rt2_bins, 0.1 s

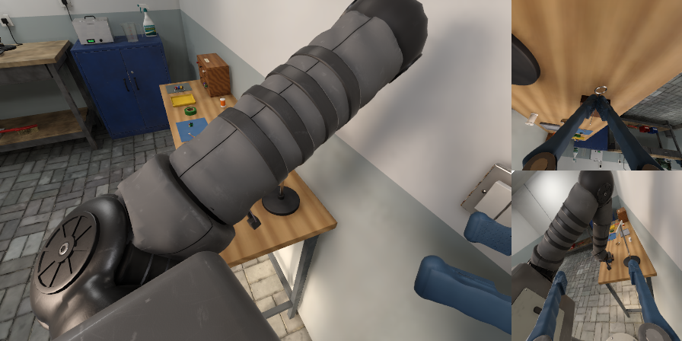R 293 47 389, -2 96 -28, 96 -6 -28, 124. L 300 520 32, 10 56 -82, -98 17 0, 0. Camera 71 68 586, 46 61 -65, 80 -60 0

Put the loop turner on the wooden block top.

0 128 128 128 128 128 128 0 128 128 128 128 128 128 255
